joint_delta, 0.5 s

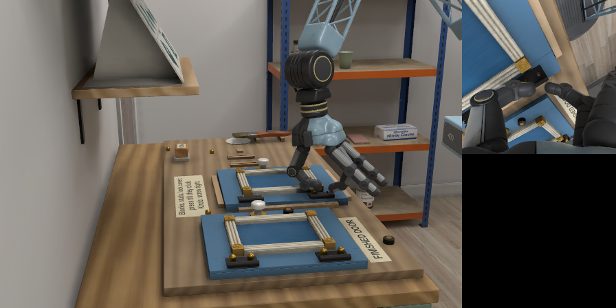R joints 27 33 46 125 -26 41 -114, 527 127 53, -14 8 -99, -87 47 17, 15, tips 0 -18 152, 30 125 157, 0 20 160, -30 122 159. Torso joints 529. Base. Camera 742 1293 507, 0 -95 -30, -100 1 -1

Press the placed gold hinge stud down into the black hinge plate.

R526486522491534534467517t500484516i500500500m500500500r500504496 T499 B500500500
